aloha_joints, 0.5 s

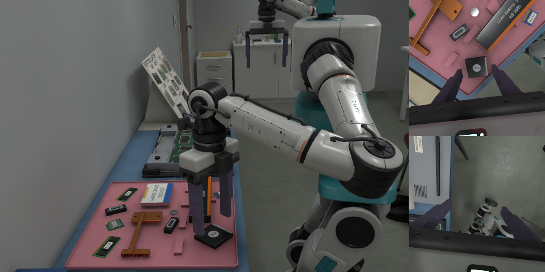R joints 136 86 -106 124 -69 113 -65, 299 -379 218, 0 0 -100, -96 -29 0, 128. L joints -44 61 56 125 77 -108 -13, 249 485 51, 0 0 -100, -40 -92 0, 75. Torso joints 353. Base. Camera 19 1152 503, 32 -88 -35, -94 -32 -4
[-0.768, 1.063, 0.971, 2.187, 1.349, -1.880, -0.219, 0.59, 2.380, 1.495, -1.851, 2.165, -1.207, 1.967, -1.127, 1.00, 0.353, 0.000, 0.000, 0.000]

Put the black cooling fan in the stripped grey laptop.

[-0.777, 1.047, 0.941, 2.184, 1.318, -1.849, -0.230, 0.59, 2.380, 1.495, -1.849, 2.164, -1.206, 1.969, -1.127, 1.00, 0.353, 0.000, 0.000, 0.000]
